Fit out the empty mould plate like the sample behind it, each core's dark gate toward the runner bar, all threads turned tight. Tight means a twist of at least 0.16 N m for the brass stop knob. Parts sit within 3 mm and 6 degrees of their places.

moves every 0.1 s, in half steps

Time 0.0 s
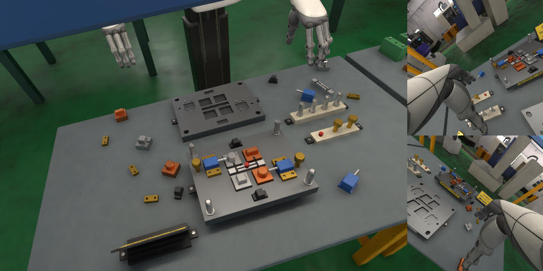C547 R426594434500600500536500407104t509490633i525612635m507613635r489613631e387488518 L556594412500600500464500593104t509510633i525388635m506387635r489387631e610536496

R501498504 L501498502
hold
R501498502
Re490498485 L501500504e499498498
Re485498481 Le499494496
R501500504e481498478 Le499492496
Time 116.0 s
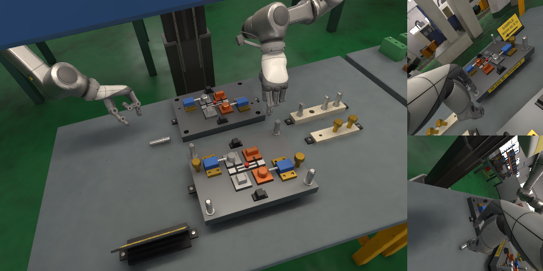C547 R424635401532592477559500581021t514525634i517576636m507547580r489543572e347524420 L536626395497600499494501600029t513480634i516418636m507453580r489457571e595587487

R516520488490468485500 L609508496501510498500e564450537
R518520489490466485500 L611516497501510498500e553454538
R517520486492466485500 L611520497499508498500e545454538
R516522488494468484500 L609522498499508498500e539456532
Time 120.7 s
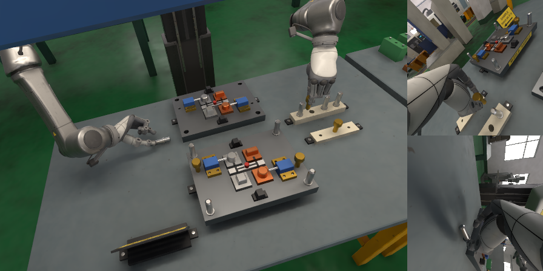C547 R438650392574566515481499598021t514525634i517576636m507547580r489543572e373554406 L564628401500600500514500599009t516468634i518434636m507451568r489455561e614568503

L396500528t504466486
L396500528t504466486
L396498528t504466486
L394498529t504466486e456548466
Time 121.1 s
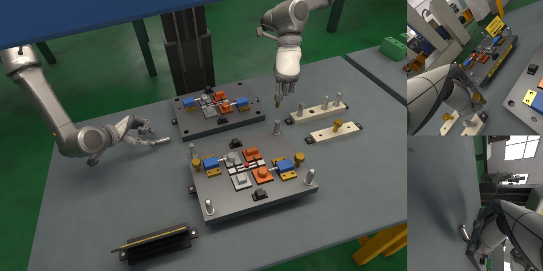C547 R438650392574566515481499598021t514525634i517576636m507547580r489543572e373554406 L544629406500600500514500599009t516468634i518434636m507451567r488453560e606580499

L396500528t504466486
L398500529t504466486
L396498528t504466486
L395498530t504466486
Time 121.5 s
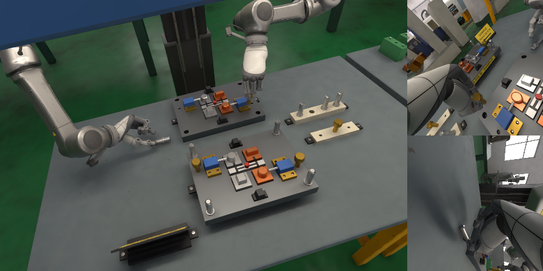C547 R438650391574566515481499598021t514525634i517576636m507547580r489543572e373554406 L522629412500600500514500599009t516468634i518434636m507451567r488453560e594591493

L396498528t505466486
L398500529t505466486e426540462
L398500529t505466486e423536463
L398498529t505466486e418534466
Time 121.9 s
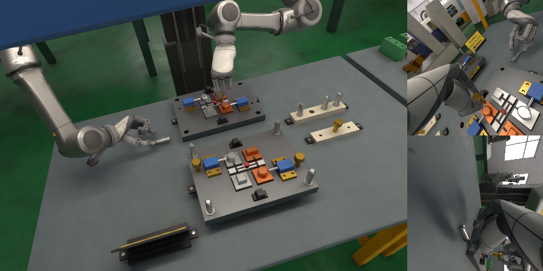C547 R437650391574566515481499598021t514525634i517576636m507547580r489543572e373554406 L496629418500600500514500599009t516468634i518434636m507451567r488453560e577601485

L398498529t505466486e413532470
L396500528t505466486i505532485e410528474
L398500529t505466486e409524476
L402500528t505466486e414518481
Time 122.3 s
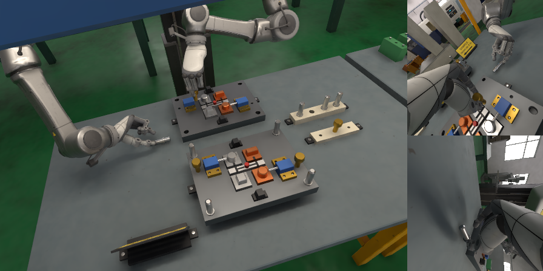C547 R437651391574566515481499598021t514525634i517576636m507547580r489543572e373554406 L473629424500600500514500599009t516468634i517434636m507451567r488453560e557608479

L411506526t505466486e420514487
L431522522t505466486e443512496
L452536515t505466486
L472534511t505466486
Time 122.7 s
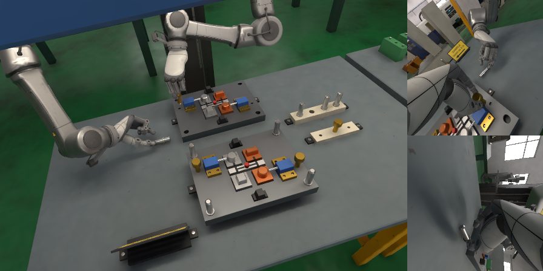C547 R437650391574566515481499598021t514525634i517576636m507547580r489543572e373554406 L459635428501600500514500599009t516468634i517434636m507451567r488453560e544611478

L487524509499502502500t505466486
L496512505t505466486
Lt505466486
L501498502t505466486
Lt505466486
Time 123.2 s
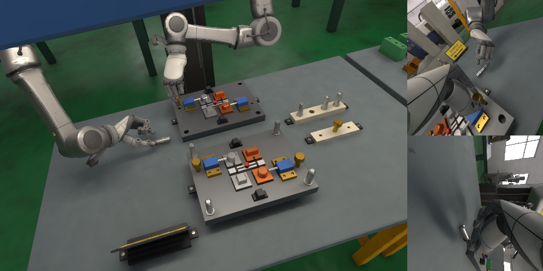C547 R437650391574566515481499598021t514525634i517576636m507547580r489543572e373554406 L458638428500600500515500599009t516468634i517434636m507451567r488453560e543611480

R501500502t500502500i499497499 Lt505466486
R503506503498498499500t501505500i500493499 L502500501t505466486
R505514504i500494500 L502504501t505466486
R503520503t501505500e520514495 L502506501t505466486
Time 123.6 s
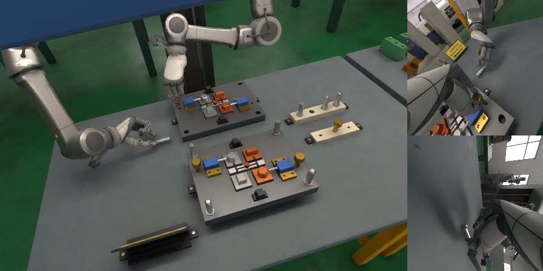C547 R438653392574566515480500598014t515529634i517571635m507547580r489543572e374555406 L458639428500600500515500599009t516468634i517434636m507451567r488453560e543611480

R503522503t501504500i500496500e520516497 L499506502501500498500t505466486
R501516502498498501500i500494500 L501508502t505466486
R501510502t500503500 L501506502t505466486
Rt501504500i501495500 L501502502t505466486
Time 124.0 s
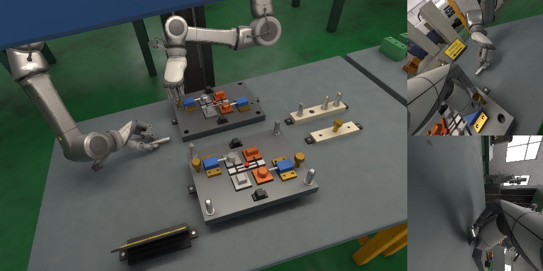C547 R438657392573566515479501598007t516533634i517565636m507547580r489543572e376558406 L458640428501600500515500599009t516468634i517434635m507451567r488453560e543611480

R501500502i501494500 Lt505466486
Rt501504500i501494500 Lt504466486
Rt501506498i501493497r500500499 Lt504466486
Rt502519493i503482492m500500497r500500497 Lt504466486
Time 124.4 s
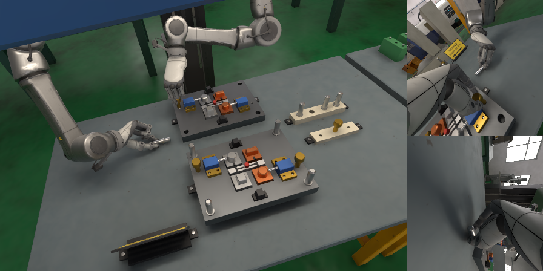C547 R438657392573566515479501598005t516534634i517562636m507548580r489543571e376558406 L458640428501600500515500599009t516468634i517434635m507451567r488453560e543611480

Rt503531487i505471485 Lt504466486
Rt504533486i506470484m500500497r500500497 Lt504466486
Rt504532486i506469484m500500497r500500497 Lt504466486
Rt503532486m500500497r500500497 Lt504466486
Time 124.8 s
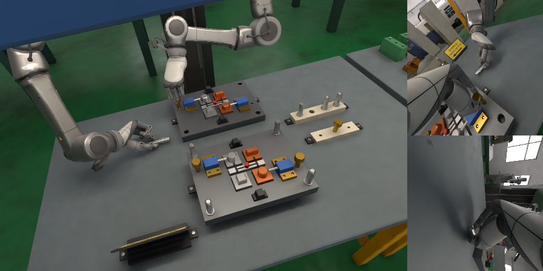C547 R438657392573566515479501598003t516536634i517561635m507548576r489543567e376558406 L458640428501600500515500599009t516468634i517434635m507451567r488453560e543611480

R503496503t504532486m500500497r500500497 Lt504466486
Rt503532486m500500497r500501497 Lt504466486
Rt503532486m500500497r500501497 Lt504466486
Rt503532486m500500497r500501497 Lt504466486
Rt503532486m500500497r500501497 Lt504466486
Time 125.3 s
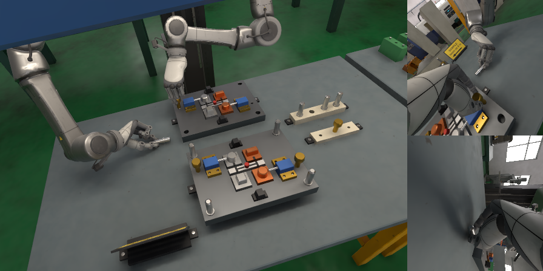C547 R438657392573566515479501598003t516536634i517561635m507548572r489544563e376558406 L458640428501600500515500599009t516468634i517434635m507451567r488453560e543611480

R501492502t503532486m500500497 Lt502482495i503517494
R501482502499500502500t503532486m500500497r500501498 Lt500501500i500501500
R505472504500500508500t503532486m500501497r500502499 L499498502i500499500
R513466506497500516500t503532486
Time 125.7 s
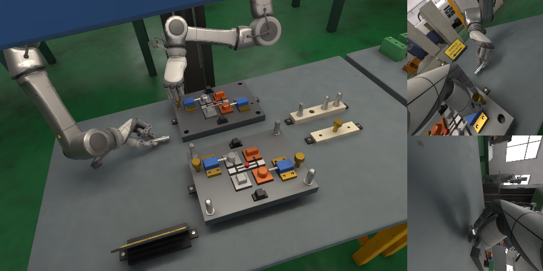C547 R439654392571568515479500598003t516536634i517561635m507548568r489546560e375554405 L458640428501600500515499599012t515470634i517433636m507451567r488453560e543611480

R521464508495500524500t503532486 Lt500500499i500499500
R525464507493498531500t503532486
R527466508494498534500t503532486 L503490503t500503500i500495500m500500501
R529468508494498534500t503532486 L503478503t499507500i500491499m500500502r500502505
